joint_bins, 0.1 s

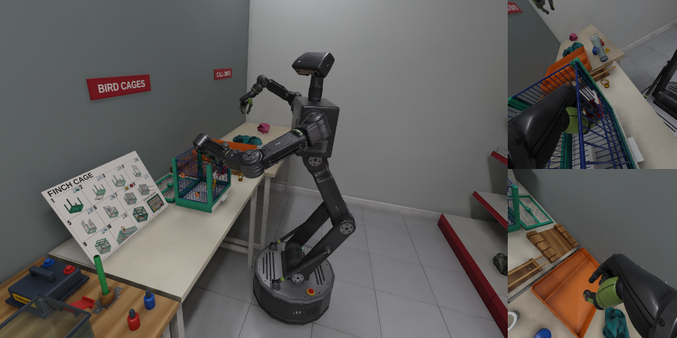R joints 127 96 -99 123 85 -83 27, 373 -412 351, -1 0 -100, 100 -1 -1, 7, tips 15 31 124, 15 63 125, 7 44 74, -10 40 66, -21 40 59. L joints 64 30 -66 78 106 -79 -57, 465 69 144, -17 -5 -98, 16 98 -8, 0, tips 15 -41 124, 16 -55 125, 6 -45 63, -10 -43 56, -22 -41 51. Torso joints 472. Base. Camera 285 1256 691, 1 -91 -41, -100 -3 5

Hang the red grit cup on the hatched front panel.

128 128 128 128 128 128 128 19 128 128 128 128 128 128 128 128 128 128 128 128 128 128 128 126 129 128 128 127 129 127 0 128 128 128 128 128 128 128 128 128 128 128 128 128 128 128 128 128 128 128
